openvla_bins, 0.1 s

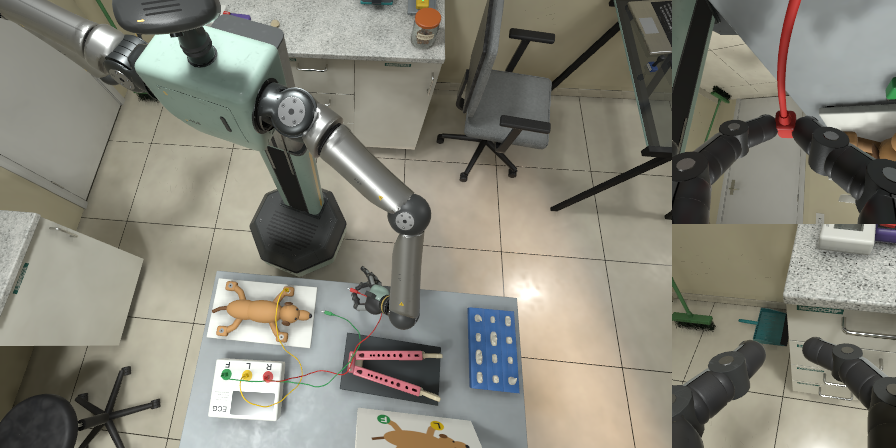R -695 -678 1339, -6 -62 78, 99 -12 -2, 23, tips 0 -21 145, 23 103 129, 0 19 147, -23 102 129. L 73 232 1175, -54 -8 84, -50 83 -24, 8, tips 0 14 144, 23 -79 145, 0 -11 146, -23 -78 145. Base. Camera 1263, -4 -33 -94

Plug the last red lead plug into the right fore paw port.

128 128 128 128 128 128 46 128 128 128 128 128 128 128 128 128 128 128 128 126 127 121 117 137 134 0 128 128 128 128 128 128 128 128 128 128 128 128 128 128 128
